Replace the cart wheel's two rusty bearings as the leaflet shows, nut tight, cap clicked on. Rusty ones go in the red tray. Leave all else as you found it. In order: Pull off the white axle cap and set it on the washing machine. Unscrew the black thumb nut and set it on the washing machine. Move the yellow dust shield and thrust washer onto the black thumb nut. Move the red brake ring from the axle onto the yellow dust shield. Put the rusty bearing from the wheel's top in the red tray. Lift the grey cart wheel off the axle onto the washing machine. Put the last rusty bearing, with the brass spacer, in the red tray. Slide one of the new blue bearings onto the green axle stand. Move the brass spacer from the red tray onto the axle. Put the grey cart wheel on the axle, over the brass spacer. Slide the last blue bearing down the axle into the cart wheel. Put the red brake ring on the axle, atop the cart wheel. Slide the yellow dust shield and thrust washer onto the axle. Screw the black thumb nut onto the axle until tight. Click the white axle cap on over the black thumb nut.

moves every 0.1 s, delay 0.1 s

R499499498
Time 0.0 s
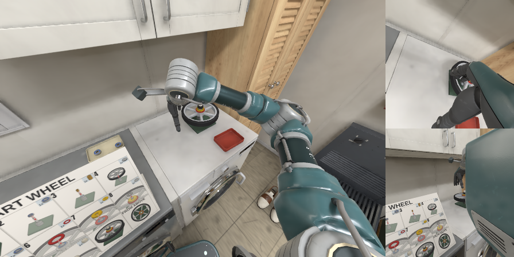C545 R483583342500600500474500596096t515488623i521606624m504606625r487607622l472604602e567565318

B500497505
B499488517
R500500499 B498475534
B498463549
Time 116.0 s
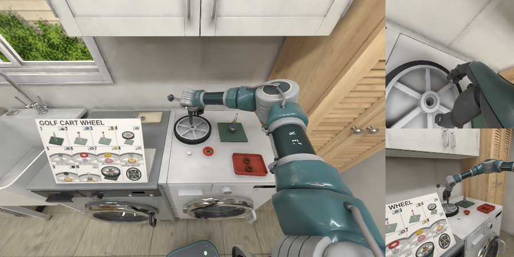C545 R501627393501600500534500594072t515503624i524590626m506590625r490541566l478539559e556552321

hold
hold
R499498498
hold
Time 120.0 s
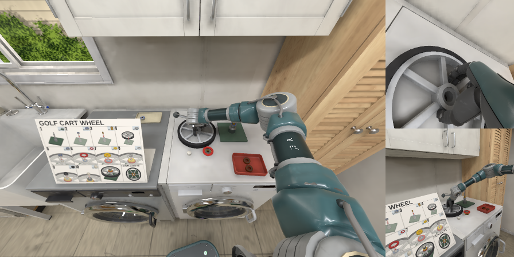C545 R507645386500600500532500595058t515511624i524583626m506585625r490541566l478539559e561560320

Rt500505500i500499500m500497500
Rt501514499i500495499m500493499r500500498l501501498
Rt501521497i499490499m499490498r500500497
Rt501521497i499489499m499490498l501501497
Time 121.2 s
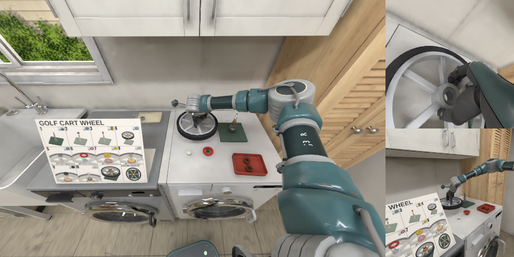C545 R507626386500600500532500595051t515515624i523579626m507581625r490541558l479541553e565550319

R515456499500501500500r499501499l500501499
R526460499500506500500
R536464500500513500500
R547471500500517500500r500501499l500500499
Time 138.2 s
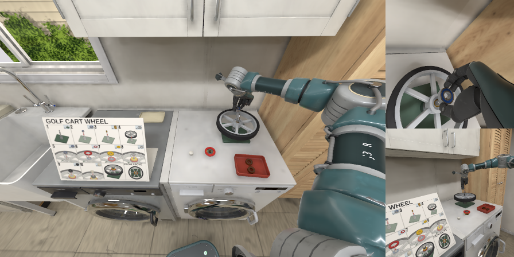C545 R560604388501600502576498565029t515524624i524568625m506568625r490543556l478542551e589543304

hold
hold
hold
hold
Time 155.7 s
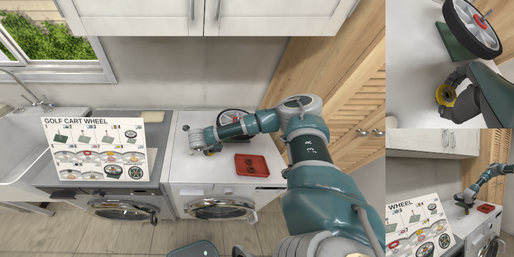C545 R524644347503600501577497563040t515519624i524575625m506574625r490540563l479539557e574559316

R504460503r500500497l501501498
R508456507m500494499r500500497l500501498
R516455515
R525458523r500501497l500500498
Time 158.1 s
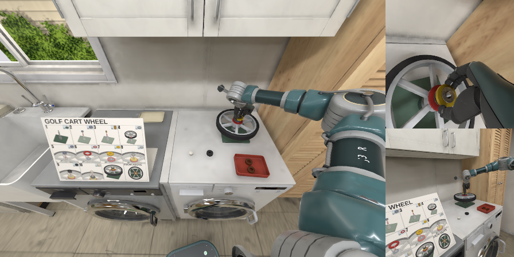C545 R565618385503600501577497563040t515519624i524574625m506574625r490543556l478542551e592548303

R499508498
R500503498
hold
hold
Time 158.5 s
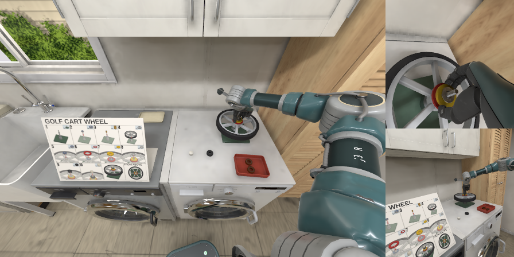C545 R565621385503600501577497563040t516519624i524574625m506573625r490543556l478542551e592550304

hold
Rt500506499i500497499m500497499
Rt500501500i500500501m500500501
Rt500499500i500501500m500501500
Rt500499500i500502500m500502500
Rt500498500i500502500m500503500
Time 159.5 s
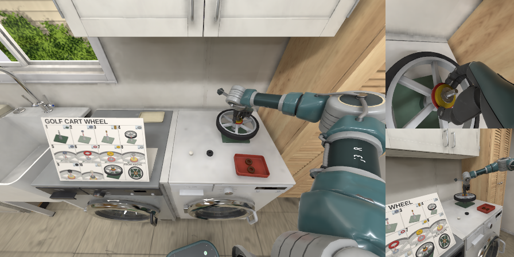C545 R565621385503600501577497563049t516515625i524579626m506578625r490543557l478541552e592550304

Rm500501500r500500504
Rm500499500r500500504l500500502
Rm500498500r500500502
R499492499r500500502
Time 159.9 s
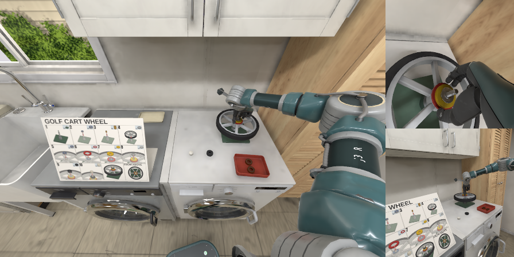C545 R565621385503600501577497563054t516513625i524581626m506582626r490541563l478540557e592550304

R499479499t499500500l501500502
R498466498r500499501
R498458497r500499501
R491464490r500499501l500499501
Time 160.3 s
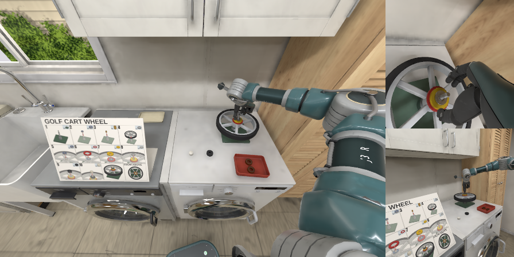C545 R564612385503600501577497563053t515513624i524581626m506581626r490541565l479540559e593547303

R478481479e500490498
R465501468
R458515462
R457523459
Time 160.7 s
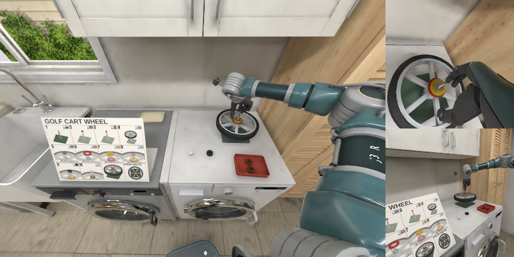C545 R555606376503600502577497563053t515513624i524581626m506581626r490540566l478539560e593543302

R457525459
R456525459
R456525459e477504517
R459526461e476505517
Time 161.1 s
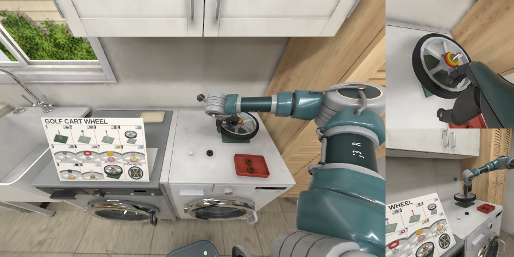C545 R537616360503600502577497563053t515513624i524581626m506581626r490540566l478539560e588546306

R464527466
R473530474
R483531484
R492530491
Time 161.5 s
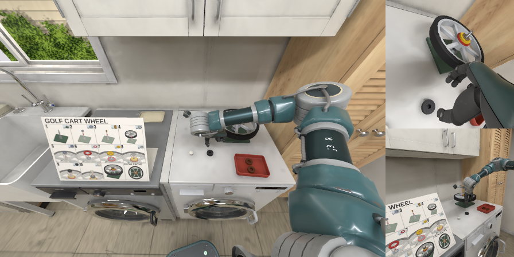C545 R525628348503600502577497563053t515513624i524581626m506581626r490540566l478539560e579549313

R497527496
R498520498
R499510498
hold
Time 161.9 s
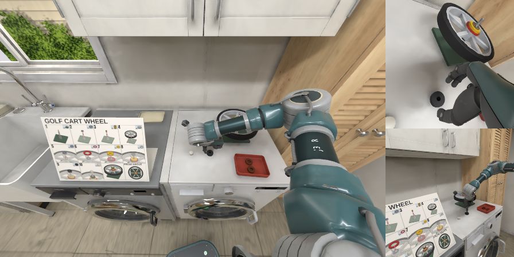C545 R523638347503600501577497563053t515513624i524581626m506581626r490540566l478539560e575555315

hold
hold
R500509500t500505500i500495500m500495500
R500520500
R500525499i500495500m500495500
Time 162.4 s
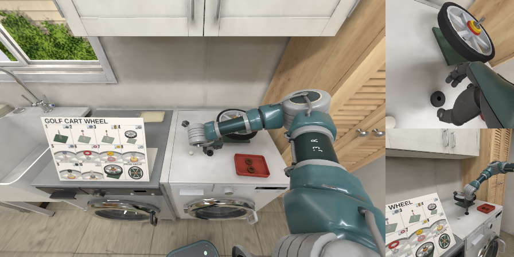C545 R523639347503600501577497563051t515513625i524580626m506580626r490540566l478539560e575556315

R499521499t500503500i500498500
R499513499t501507499i499496499m500496499r500500498l501501498
Rt500501500i500498500m500499500r500500501l501500500
Ri500500499m500501500r500500501
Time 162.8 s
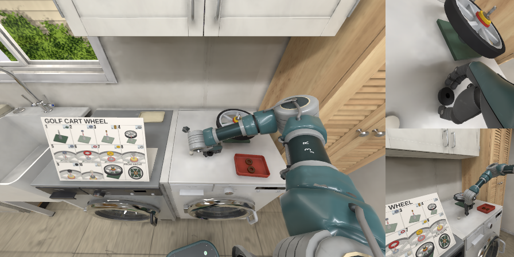C545 R523648347503600501577497563040t515519624i524575625m506574625r490540565l479539559e573560316

Ri500501500l500500501
Rt500502500i500497500m500497500
Rt500505500m500495500
Ri500496500m500495500
Rt500505500i500496500m500495500
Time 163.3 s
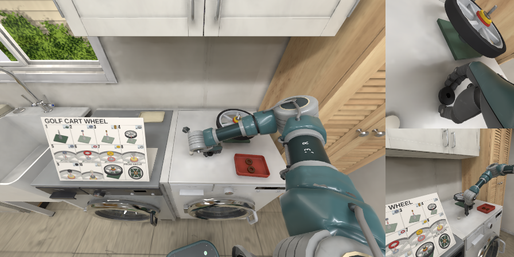C545 R523648347503600501577497563036t515521624i524572625m506572625r490540566l479539560e573560316

Rt500504500i500496500m500495500
Rt500499500i500496500m500500499
Rt500502499i500499500m500499499
Rt500507499i500499500m500497499r500500499l500500499
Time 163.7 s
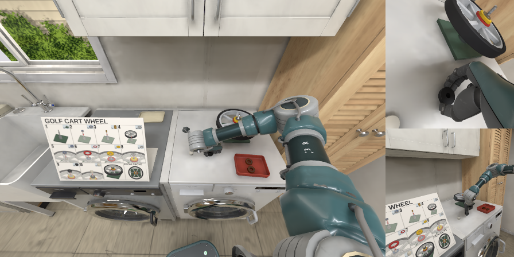C545 R523648347503600501577497563030t515523625i524568625m506569626r490540566l479539560e573560316

Rt501513498i499497499m500494499r500500497l500500497
Rt501509498i499497499m500495499
R500497499t500509498i499496499m500494498r500500497l501500497
R500487499r500500497l501501498
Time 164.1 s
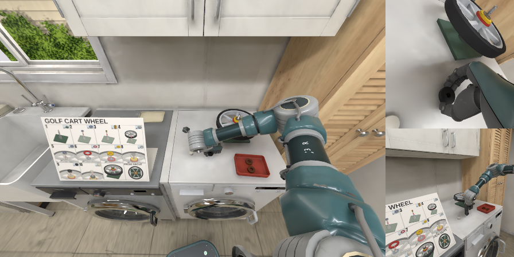C545 R523648347503600501577497563028t516525624i524568625m506569625r490540564l479539557e573560316

R500475499r500500497l501501498
R501464501r500500497l500500498
R504459504r500500497l500500498
R509458508500499500500t500510498i500496499l500500498
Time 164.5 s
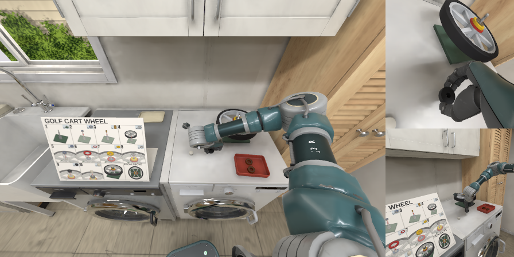C545 R524639347503600501577497563028t515525624i523568625m506568625r490540560l479540554e575556315

R514460513500498500500r500501498l500501498
R523462521500496500500m500494498
R531464529500494500500r499501498l500501499e528484480
R537467533500493500500i499496499r499501499l500501499e528486478
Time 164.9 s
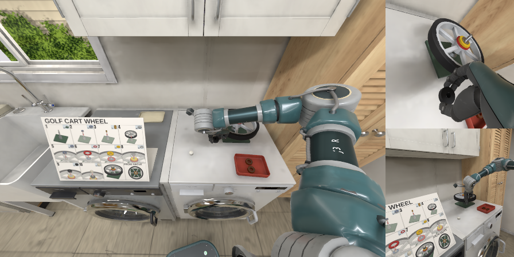C545 R530623353502600501575497566028t515525624i524568625m506568625r491541558l479541552e583548310

R538470535500493500500t500511498m500493498
R539473536500493500500
R539472537501493499500r500502499
R539473536501493499500t500512497i500495499
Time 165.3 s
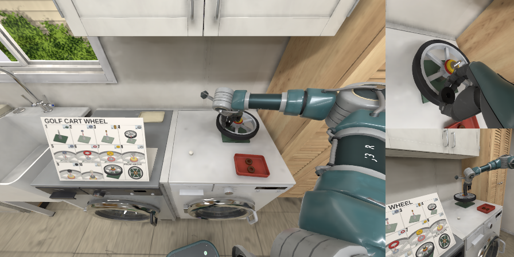C545 R545611368502600501569498573028t515525625i524568625m506568625r490541557l478542551e593544302

R537475534501494500500
R532486529501495500500
R525499522501496500500
R514512512501497499500
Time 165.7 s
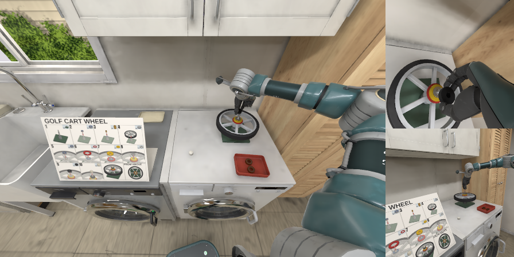C545 R561602382502600501562498578028t515525624i524568625m507568625r490543556l478542551e598544298

R505518504
R500514499
hold
hold
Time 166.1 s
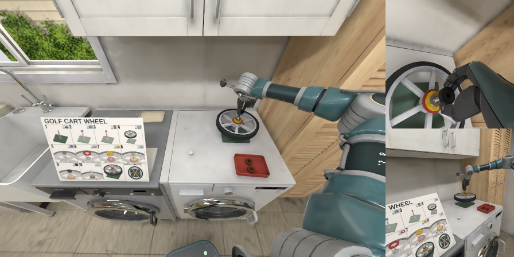C545 R565607385503600502560497580028t515525624i524568625m507568625r490543556l478542551e598546298

hold
R499503499
R499507499e499499501
R499509499
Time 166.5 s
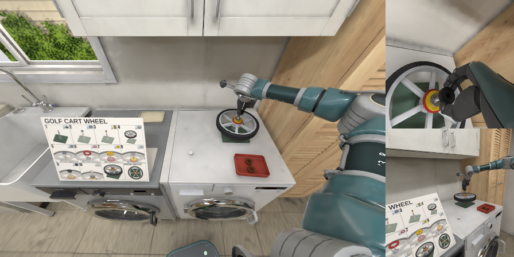C545 R565608385503600502560497580028t515525624i524568625m507568625r490543556l478542551e598546298

R499506499
R500504498
hold
hold
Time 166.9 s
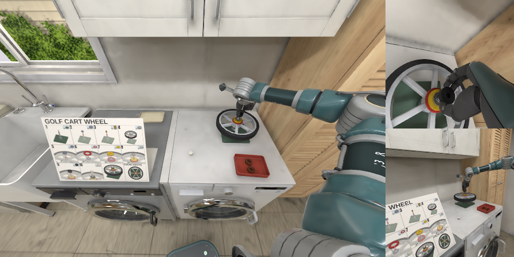C545 R565611385503600502560497580028t515525624i524568625m507568625r490543556l478542551e598547298

R499499499
R499500499
R499504499
R499508498
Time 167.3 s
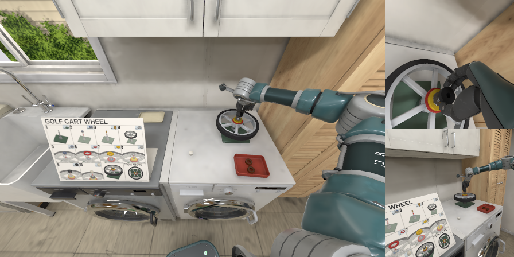C545 R565612385503600502560497580028t515525624i524568625m507568625r490543556l478542551e598547298

R499510498
R499510499
R500506499
hold
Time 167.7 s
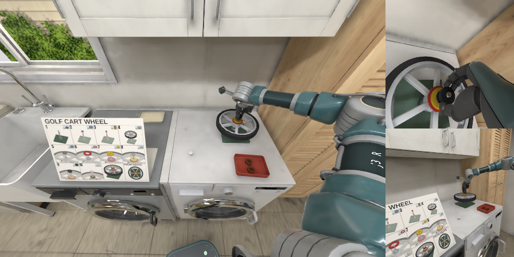C545 R565615385503600502560497580028t515525624i524568625m507568625r490543556l478542551e597548299

hold
R500501498500509500500
R500501499500520501500
R500501499500532500500
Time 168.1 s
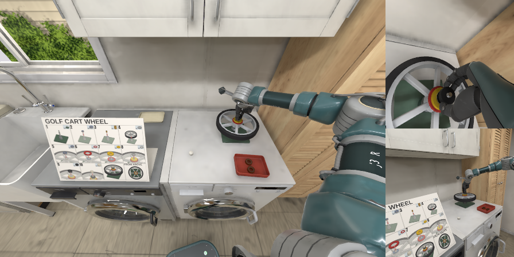C545 R565616386502600502563497578028t515525624i524567625m507568625r490543556l478542551e596548300

R500501499500538500500
R499501498500528500500
Rt502512497i499497499m499493497
hold
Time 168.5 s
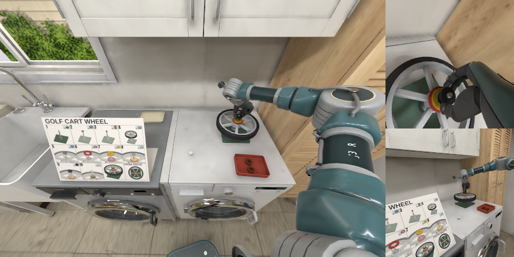C545 R565616386502600501590497544028t514525624i524567625m507568625r490543556l478542551e588548307

hold
R496501496t501509499m500494499
R494501493500501499500t500503500i500499500m500498500
R495502484t499499500i500499500m501500500
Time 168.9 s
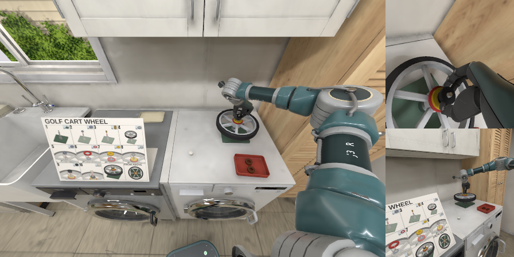C545 R564616385502600501590497543028t516526624i524568625m506568625r490543556l478542551e587548307

R496502475t499497500i500499500m500500499
R490502471t499496500i499497499m500500499e509498493
R480502476t500496500i498494499m500502500e500496499
R472502489t500494500i499495499m500505500r500499501l500499501
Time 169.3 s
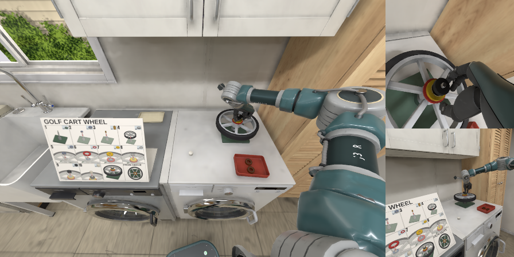C545 R563616378504600502591496542035t515524624i525578626m506570625r490543556l478542551e590547304

R470501503i500496499r500499502
R474500516t500497500m500503500r500498506l500498505
R483501524r500499504l500499504
R496500527i501502500r500497504
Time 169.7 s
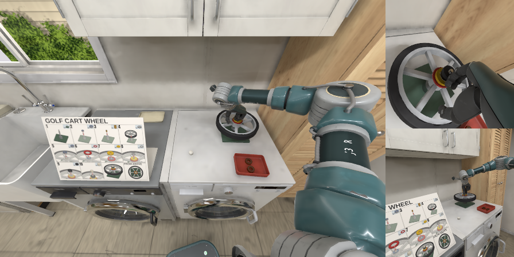C545 R553616378503600501591496541039t515519624i523572625m506573624r490542559l478540553e584546310

R507501527i500502500m501508502r500499505l501499503
R519502519m502512503
R526502507m501513503l501499503
R526501492m501510502
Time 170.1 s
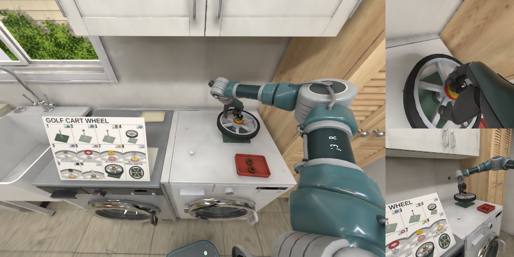C545 R555616388504600501591496542040t515518624i524575625m506571624r490540565l479539558e580547312

R521499480m499508502
R514499472
R506499471m498498500
R495500474i499497500m499495499
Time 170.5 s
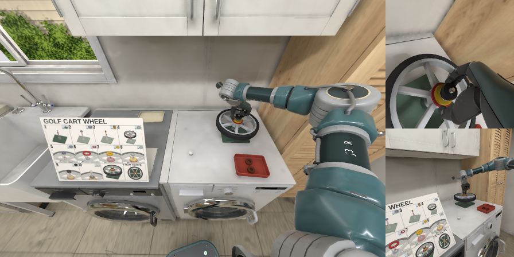C545 R562616383503600502591497542047t515518624i525578625m507582627r490540566l479539559e587547307

R483500479i498494500m500494499
R474500491i499493500
R471500503i500491500
R474500515i501492500
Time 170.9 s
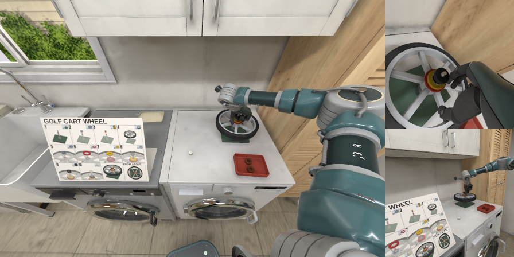C545 R558617375503600501591496541045t515518624i522579626m506576626r490540566l479539559e589547306

R481500524
R495501527i501501500
R506501528i501503500m501506501
R519502520m502510502
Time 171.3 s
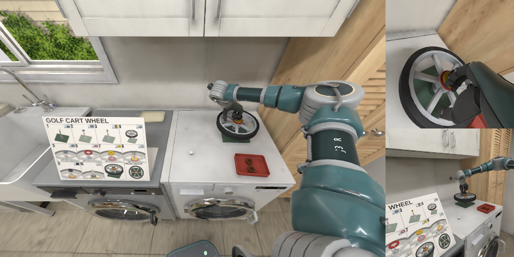C545 R552616383503600501591496541036t515518624i523572625m505567624r490540566l479539559e581547313

R526503508i500502500m501512502
R526502493i500501500m501510502
R522500480m500509502e521498487
R516500471m499504501e522497485
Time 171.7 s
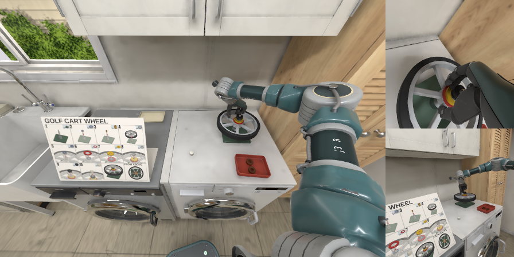C545 R559616388503600501590497543043t515518624i524575625m508577625r490540566l479539559e583548310

R508498471m498499500
R495500474m499496499
R483500480i498495499m499495499
R474500491i498494499m500495499
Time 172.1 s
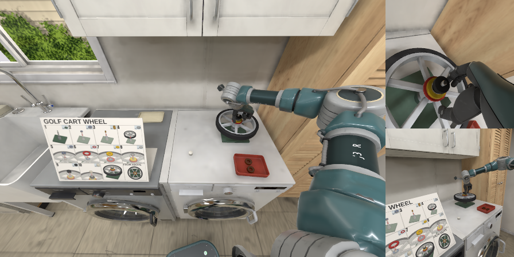C545 R563617378503600502591497542047t515518624i525580626m507580626r490540566l479539559e590547305

R471500502i499492499
R474500515i501492499m500499500
R481500524i502496500
R494501527i502501500
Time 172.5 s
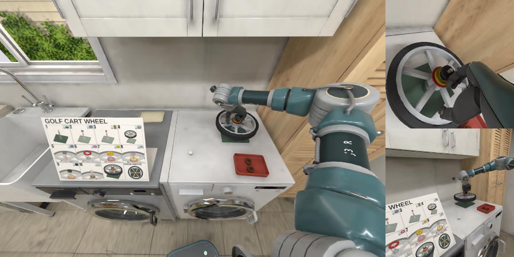C545 R553617378503600502591496541040t515518624i522572625m506575625r490540566l479539559e584547310

R505502528i501503501m501506501
R518503521i501504501m502509502
R525503509m502510502
R527502494m501511503
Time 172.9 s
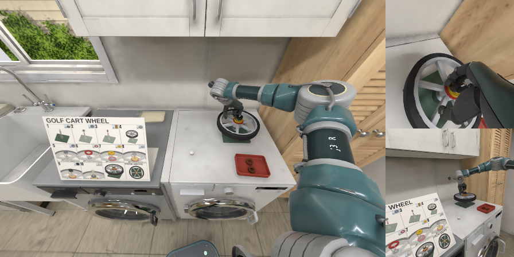C545 R554616388503600501591496542038t515518624i524574625m506569623r490540566l479539559e580548313

R523500481m500509502
R517500471
R507499471m498499500
R494500475m499496499
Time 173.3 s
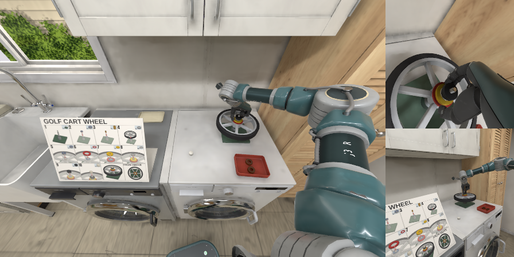C545 R563617383503600502591497542046t515518624i525578626m508581626r490540566l479539559e587548307

R483500479i498495499m499495499
R475500490i499493499e490496507
R472500499i499491499m500498500
R476500500i501492499m500499500
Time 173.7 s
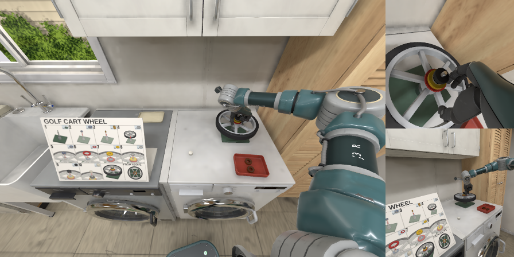C545 R559618375503600501591496541045t515518624i523579625m506577625r490540566l479539559e589547306

R486500495i501496500
R510500489i501501500
R528498490i501503501
R535498501
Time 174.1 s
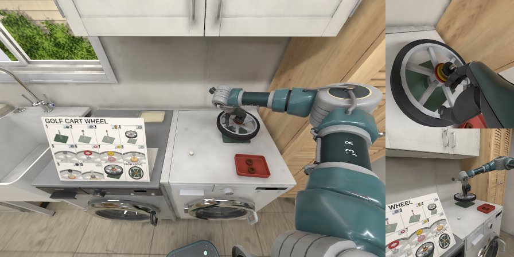C545 R555618374503600501591496542041t515518624i523572625m506576625r490540566l479539559e588547306

R528498517i500502500
R513497530i500501500
R499496534500497500500
R495496523500483500500
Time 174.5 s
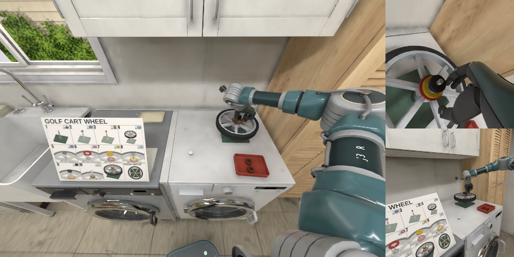C545 R565617380503600501591497542042t515518624i524575625m506576625r490540566l479539559e590548305

R498498507500471500500
R501498497501476500500
R501498496501489500500
R498499499
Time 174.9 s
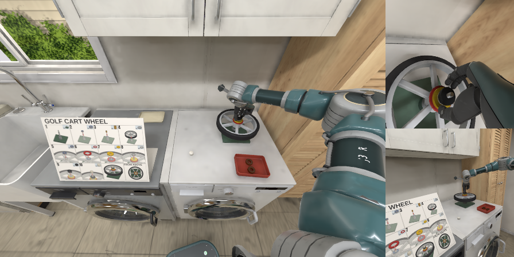C545 R565616385502600501576498565042t515518624i524575625m506576625r490540566l479539559e593548302

hold
hold
hold
R501499498
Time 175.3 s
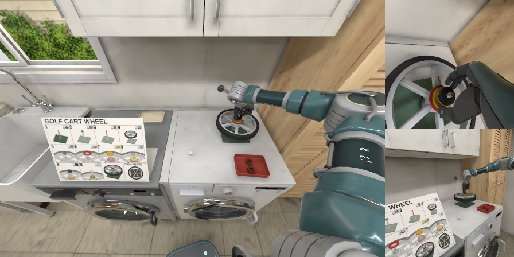C545 R565617385502600502574497567042t515518624i524575625m506576625r490540566l479539559e594548302

hold
hold
hold
R499499498500484500500
